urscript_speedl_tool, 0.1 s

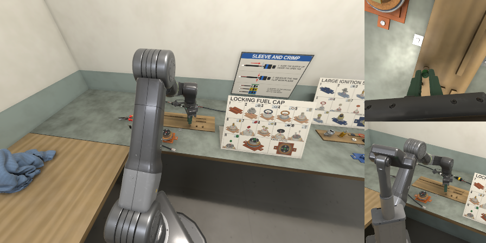R 46 589 662, 0 100 0, -23 0 97, 13. Camera 643, 0 67 74, 100 0 0

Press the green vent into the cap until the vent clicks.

speedl(in_tool([0.201, -0.069, -0.054, 0.00, 0.00, 0.00]), a=5)
rq_move(255)
